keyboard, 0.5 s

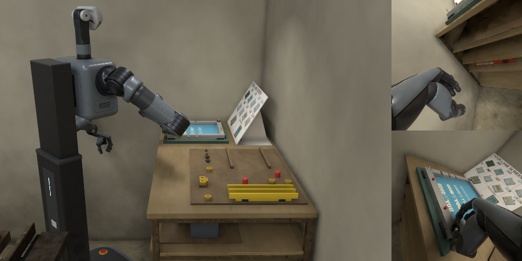R -130 667 1984, 0 100 0, 78 0 63, 7, tips 17 29 108, 25 59 109, 6 45 65, -13 42 58. L -512 809 2083, 0 100 0, -69 1 -72, 30, tips 17 -24 124, 26 -70 125, 6 -70 125, -13 -41 66. Base. Camera 1597, 0 31 95, 100 -1 0

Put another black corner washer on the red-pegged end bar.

R> f7 x7 thumb 0 0 -1 index 0 1 1 ring 0 1 0
